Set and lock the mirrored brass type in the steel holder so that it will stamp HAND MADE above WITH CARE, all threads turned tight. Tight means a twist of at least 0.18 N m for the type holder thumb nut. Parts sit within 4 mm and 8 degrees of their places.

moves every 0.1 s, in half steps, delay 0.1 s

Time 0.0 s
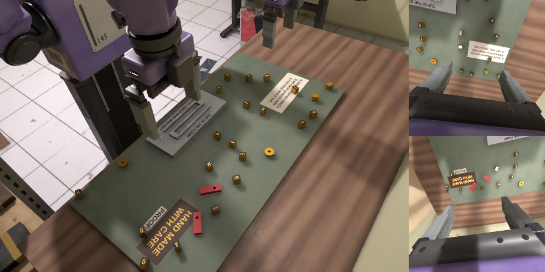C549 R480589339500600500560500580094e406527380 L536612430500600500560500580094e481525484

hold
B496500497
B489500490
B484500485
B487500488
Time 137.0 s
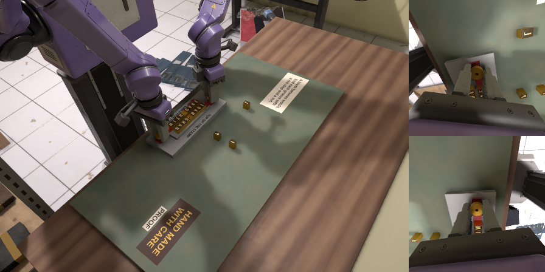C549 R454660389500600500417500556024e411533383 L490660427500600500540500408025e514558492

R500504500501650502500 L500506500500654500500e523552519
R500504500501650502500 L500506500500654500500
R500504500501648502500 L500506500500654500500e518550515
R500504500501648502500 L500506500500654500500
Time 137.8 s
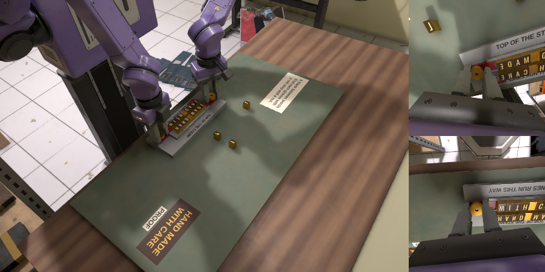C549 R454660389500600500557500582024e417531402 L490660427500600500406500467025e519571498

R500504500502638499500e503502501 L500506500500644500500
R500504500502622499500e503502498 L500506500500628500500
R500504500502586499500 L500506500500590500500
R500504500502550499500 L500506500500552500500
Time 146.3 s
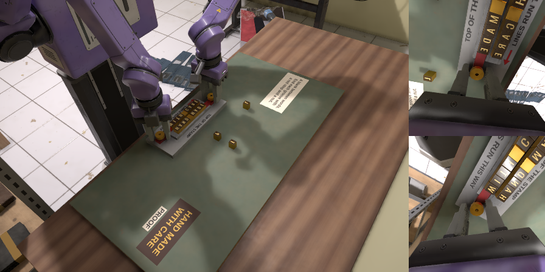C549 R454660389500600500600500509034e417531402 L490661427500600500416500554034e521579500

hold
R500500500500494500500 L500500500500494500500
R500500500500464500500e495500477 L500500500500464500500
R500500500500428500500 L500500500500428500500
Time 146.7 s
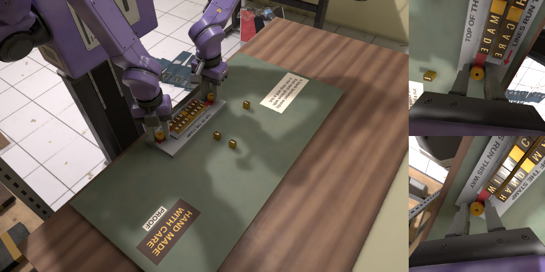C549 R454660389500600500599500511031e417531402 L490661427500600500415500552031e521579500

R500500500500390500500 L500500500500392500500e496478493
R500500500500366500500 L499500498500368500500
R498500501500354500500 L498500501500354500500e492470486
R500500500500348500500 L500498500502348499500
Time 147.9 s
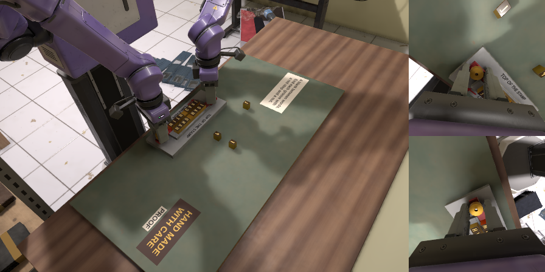C549 R454660390500600500430500571031e409537374 L490661427500600500510500401031e517564494

R499500498500348500500 L500500500500344500500
R499500498500346500500 L500498500500344500500e470454474
R500500500500346500500 L500498500501344502500
R500500500499346498500 L500498500501346502500
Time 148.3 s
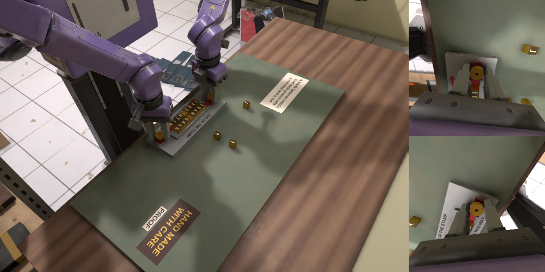C549 R454660389499600500400499496031e404544362 L490661427500600499581499441031e512556491

R502500499502346499500e473554448 L500500500501346502500e459450467
R500500500502346499500 L501500502500346500500
R500500500500346500500e475556454 L500500500500346500500e449452463
R500500500500346500500 L500498500500346500500
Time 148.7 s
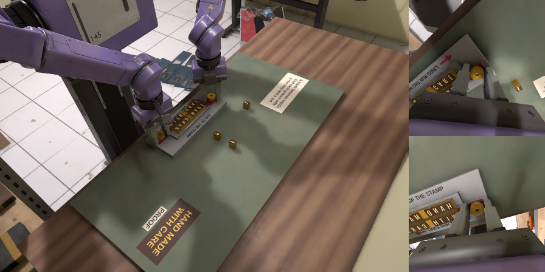C549 R454660389500600500435500424031e400552354 L490661427500600500598500520031e506548486

R500500500500346500500 L500498500500346500500e441456461
R500500500500348500500 L501498502500346500500
R500500500500356500500 L501498502500356500500
R500500500500372500500e484538477 L503498501500372500500
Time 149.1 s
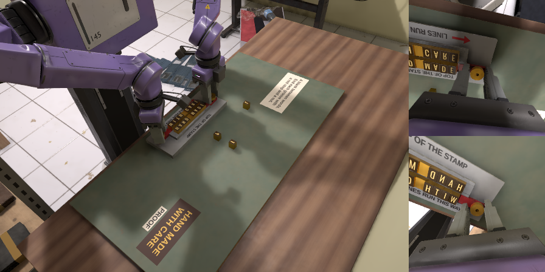C549 R455660389500600500513500401031e397560348 L490660427500600500551500586031e497540480

R500498500500410500500 L502500499500410500500
hold
R500500500
hold
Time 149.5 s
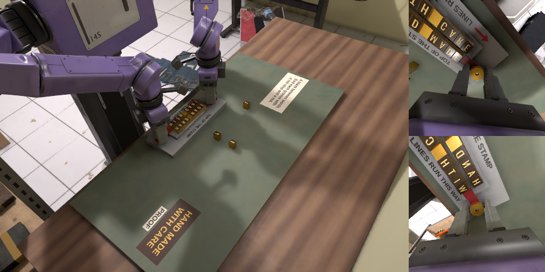C549 R454660389500600500557500418031e395565346 L490660427500600500506500600031e489537475

hold
hold
R500500500502500499482 L498500501500500500483
hold
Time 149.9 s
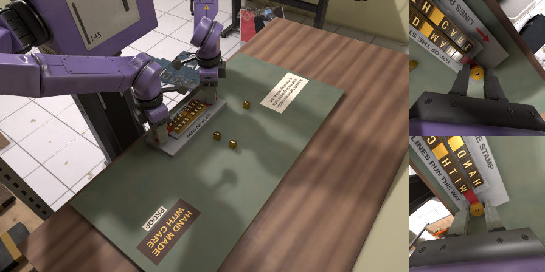C549 R454660389500600500558500418030e395565346 L490660427500600500504500600027e489537475

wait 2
R500500500500506500500 L500500500500506500500
R500500500500536500500 L500500500500536500500e522510513
R500500500500572500500 L500500500500572500500
R500500500500608500500 L500500500500610500500
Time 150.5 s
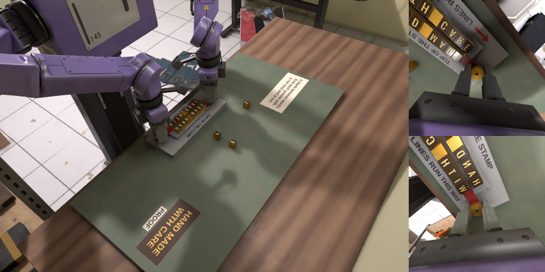C549 R454660389500600500554500416025e395565346 L490660427500600500509500600025e489537475

R500500500500632500500e512462521 L500500500500634500500e561534538
R500500500500646500500 L500500500500646500500
R500500500500652500500 L500500500500652500500e566548544
R500500500500654500500 L500500500500654500500
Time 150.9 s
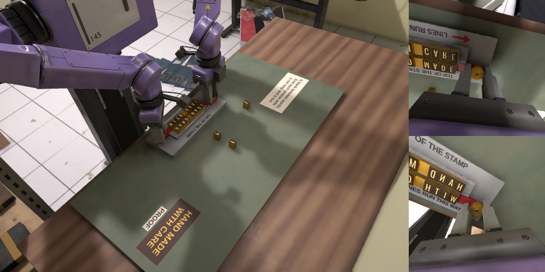C549 R454660389500600500494500400025e397559349 L490660427500600500566500575025e498541480

R500500500500654500500e520452537 L500500500500654500500e561556543
R500500500500654500500 L500500500500654500500
R500500500500656500500e522452545 L500500500500654500500
R500500500500656500500 L500500500500654500500
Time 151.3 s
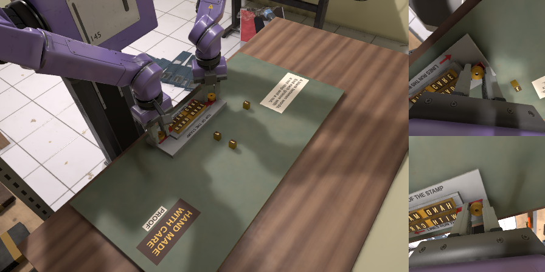C549 R454660389500600500422500437025e400552354 L490660427500600500600500501025e507549487

R500500500500656500500 L500500500500654500500e539554533
R500500500500654500500 L500500500500654500500
R500500500498654501500e529452567 L500500500500654500500e531554528
R500500500498654501500 L500500500500656500500
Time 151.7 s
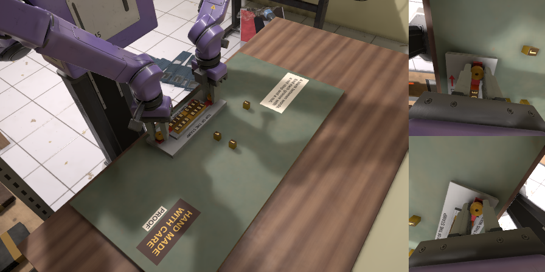C549 R454660389500600500401500516025e404544363 L490660427500600500568500427025e513557491

R500500500498654501500 L500500500500656500500
R500500500500656500500 L500500500500656500500e521546523
R500500500500654500500 L500500500500654500500
R500500500498654501500 L500500500500654500500
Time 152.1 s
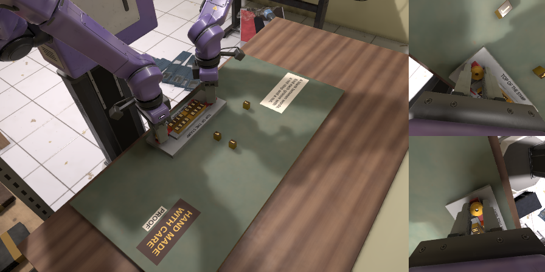C549 R454660389500600500445500584025e409537374 L490661427500600500491500400025e517565495

R500500500498654501500 L500500500500654500500e515544517
R500500500500654500500 L500500500500654500500
R500500500500654500500 L500500500500654500500
R500500500500654500500 L500500500500656500500e510542513
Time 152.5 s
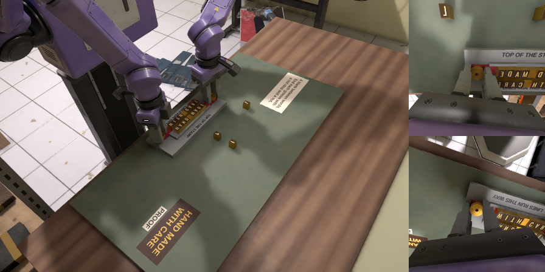C549 R454661389500600500526500597025e412533386 L490661427500600500420500439025e519571498

R500500500500652500500 L500500500500654500500
R500500500500644500500e515498552 L500500500500644500500
R500500500500628500500 L500500500500628500500
R500500500500590500500 L500500500500590500500
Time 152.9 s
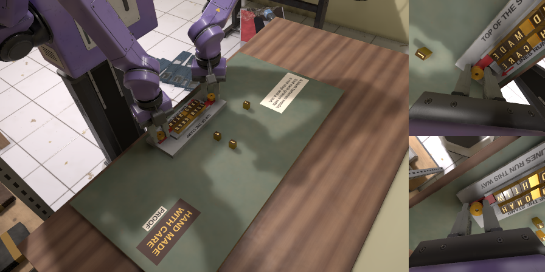C549 R454661389500600500588500547025e416531397 L490661427500600500402500517025e521577500

hold
hold
hold
hold
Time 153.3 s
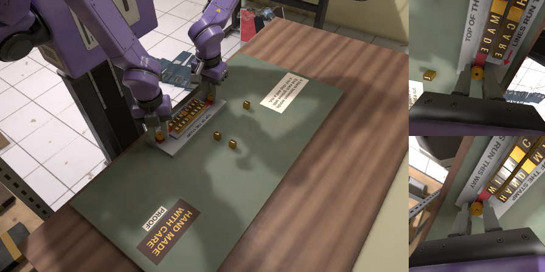C549 R454661389500600500599500510025e416531400 L490661427500600500415500553025e521579500

hold
R500500500500500500510 L499500498500500500510
R500500500500500500506 L499500498500500500506
hold
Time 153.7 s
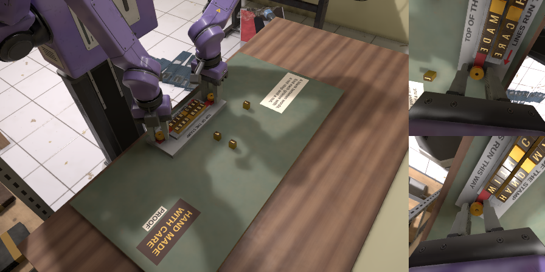C549 R454661389500600500600500510035e417531400 L490661427500600500416500554035e521579500

L500500500
R500500500500494500500 L500500500500494500500
R500500500500466500500 L500500500500466500500e500498500
R500500500500430500500 L500500500500430500500
R498500501500394500500 L500500500500394500500
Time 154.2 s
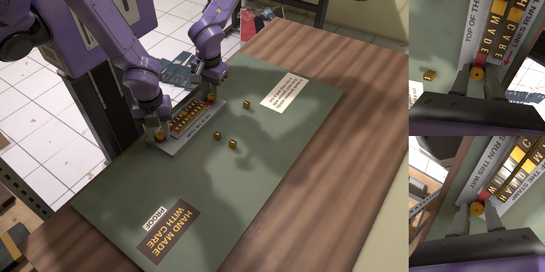C549 R455661389500600500599500514031e416531400 L490661427500600500414500550031e521579500

R498500501500370500500 L500500500500370500500e495472491
R498500501500356500500 L500498500500356500500
R500500500500352500500 L500498500500352500500e493466492
R500500500500350500500 L498500501500350500500
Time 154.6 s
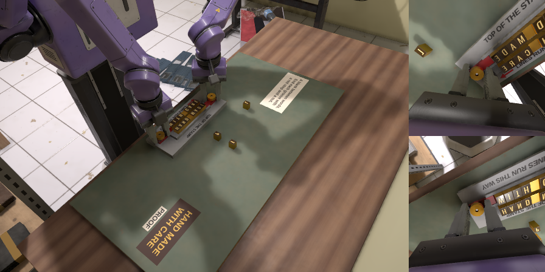C549 R454661389500600500572500569031e415532393 L490661427500600500400500491031e521575499

R502500499500350500500 L500500500500348500500e490466487
R502500499500350500500 L500500500500348500500
R502500499500350500500 L500500500500348500500
R500500500500350500500e476530421 L500500500500348500500e485460483
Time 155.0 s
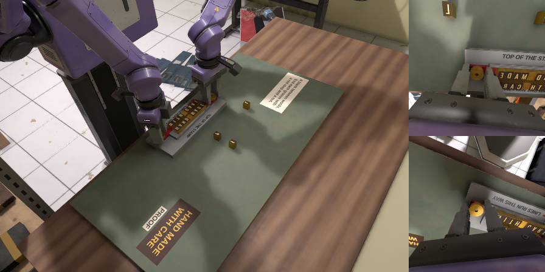C549 R454661390500600500499500600031e411534383 L490661427500600500439500421031e519570497

R499500498500350500500 L500498500500348500500
R499500498500350500500 L500498500501348502500
R499500498499350498500 L500498500500348500500e479456480
R502500499499350498500 L500500500500348500500
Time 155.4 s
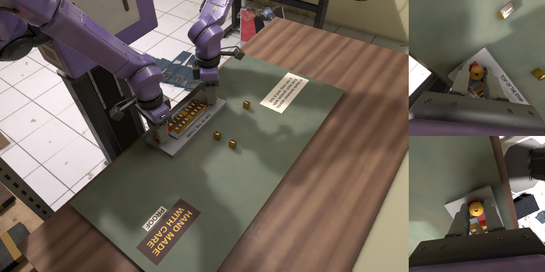C549 R454661390499600500427499568031e407539370 L490661427500600500516500401031e516563494

R500500500500348500500e471550433 L500500500500350500500
R500498500500348500500 L500500500500350500500
R500500500500350500500 L500500500500348500500e466452471
R502500499500350500500 L500500500500348500500
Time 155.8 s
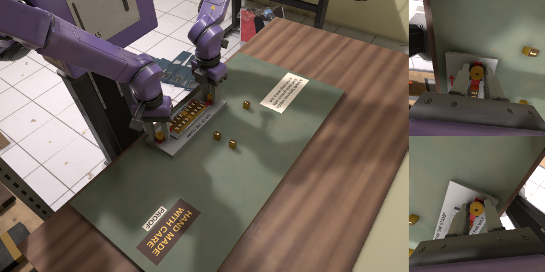C549 R454661390499600500400499493031e403546360 L490661427500600500583500444031e512555490

R500500500500350500500e479554454 L500500500500348500500
R500500500500348500500 L501500502501348502500
R500500500500350500500 L500498500501350502500e450454465
R500500500502360499500 L500498500500360500500
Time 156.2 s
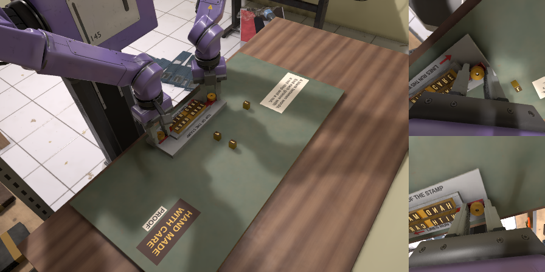C549 R454661389500600499437499422031e400554353 L490661427500600500598500522031e505548485

R500500500502376499500 L500498500500376500500
R500500500500414500500 L500500500500414500500e466476479
R500500500500450500500 L501500502500450500500
hold
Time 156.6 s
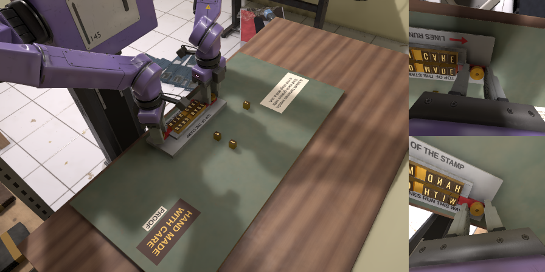C549 R454661389500600500501500400031e397560348 L490661427500600500561500579031e498541480

hold
L500500500
hold
hold
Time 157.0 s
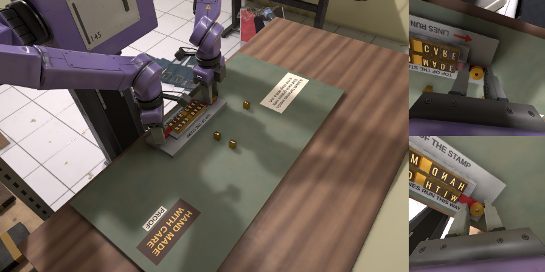C549 R455661389500600500510500401031e397561348 L490661427500600500553500585031e497541480

hold
R500500500500500500482 L500500500500500500483
hold
hold
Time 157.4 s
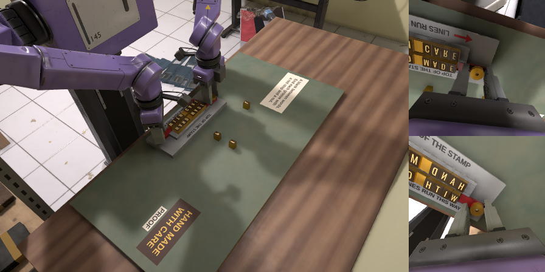C549 R454661389500600500510500400025e397561348 L490661427500600500554500584031e497541480

hold
R500500500500520500500e500500500 L500500500500520500500
R500500500500552500500 L500500500500552500500
R500500500500590500500 L500500500500590500500e540528527
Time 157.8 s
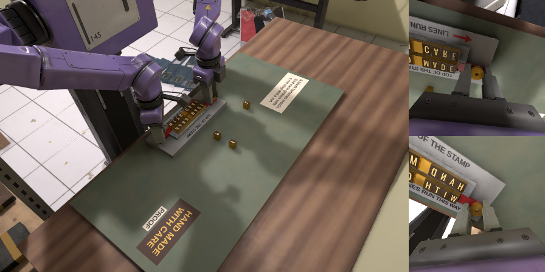C549 R454661389500600500506500400025e397561348 L490661427500600500557500582025e497541480

R500500500500620500500 L500500500500620500500
R500500500500638500500e515458528 L500500500500638500500
R500500500500646500500 L500500500500646500500
R500500500500650500500e520454537 L500500500500650500500e552554539
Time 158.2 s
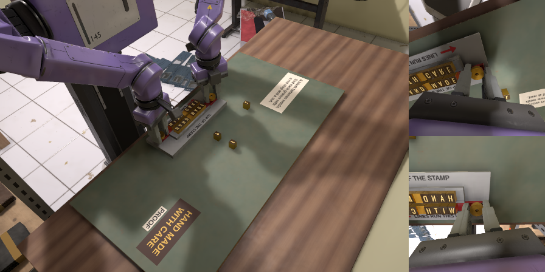C549 R454661389500600500446500416025e399556351 L490661427500600500594500533025e503546484

R498500501500652500500 L500500500500650500500
R498500501500652500500 L500500500498652501500
R498500501500652500500e525450553 L500500500498650501500e538554531
R498500501498652501500 L500500500500652500500
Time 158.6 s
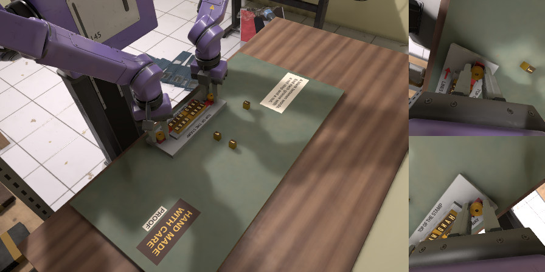C549 R454661389500600500402500481025e402549357 L490661427500600500589500454025e511554489

R500500500498652501500 L500500500501650502500e531554528
R500500500498652501500 L500500500501652502500
R500500500498650501500 L500500500501650502500
R500500500498650501500 L500500500501652502500e520548518
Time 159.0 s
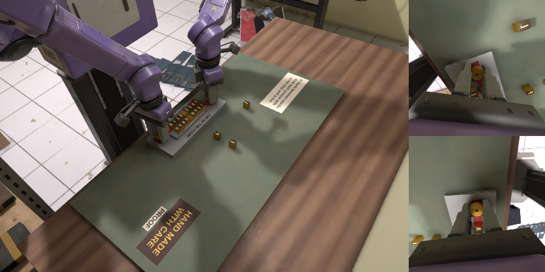C549 R454661389500600500419500559025e406541367 L490661427500600500527500404025e516561493

R500500500500650500500e527468572 L500500500501652502500
R500500500500652500500 L500500500500652500500
R500500500500652500500 L500500500500650500500
R500500500500652500500 L500500500500650500500e512538516
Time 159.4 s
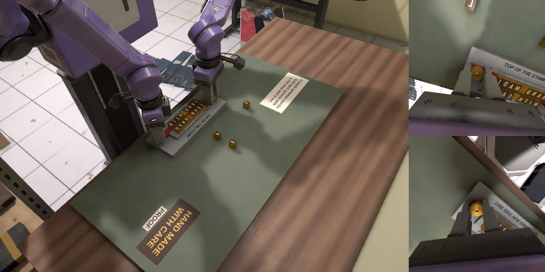C549 R454661389500600500488500599025e410535379 L490661427500600500448500414025e519569496

R500500500500650500500 L500500500500652500500
R500500500500650500500 L500500500500652500500e510542513
R500500500500650500500 L500500500500652500500
R500500500500646500500 L500500500500646500500e507538512
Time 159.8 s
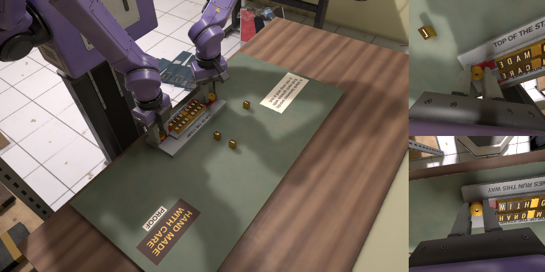C549 R454661389500600500564500577025e414532390 L490661427500600500402500479025e520574499

R500500500500634500500 L500500500500636500500
R500500500500606500500 L500500500500608500500
R500500500500566500500 L500500500500568500500
hold
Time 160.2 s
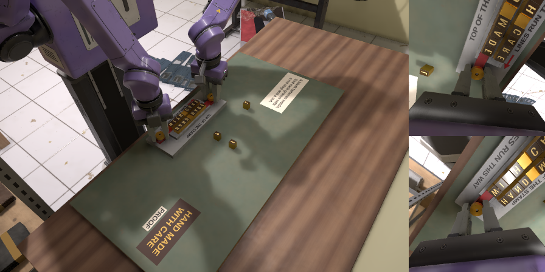C549 R454661389500600500598500518025e416532399 L490661427500600500411500546025e521579500

R500500500500512500500
hold
hold
hold
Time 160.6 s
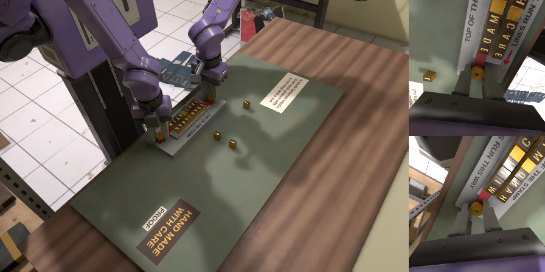C549 R454661389500600500600500509025e417532400 L490661427500600500416500554025e521580500

R500500500500500500510 L500500500500500500510
R500500500500500500506 L500500500500500500506
hold
hold
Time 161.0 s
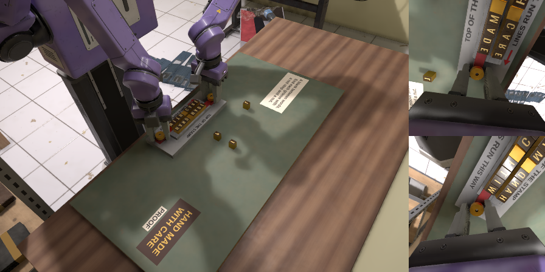C549 R454661389500600500600500509031e417532400 L490661427500600500416500554031e521580500

R500500500500480500500 L500500500500482500500
R500500500500446500500 L500500500500452500500e500496500
R500500500500408500500 L500500500500418500500
R500500500500378500500 L499500498500392500500
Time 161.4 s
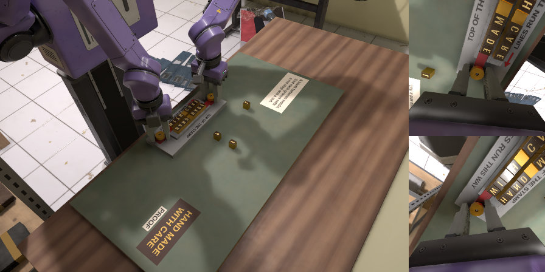C549 R455661389500600500597500524031e416532399 L490661427500600500409500542031e521580500

R500500500500360500500e482506436 L499500498500374500500e494472490
R500500500500350500500 L499498498500366500500
R500500500500348500500 L498500501500362500500e493472488
R500500500500346500500 L498498501500362500500
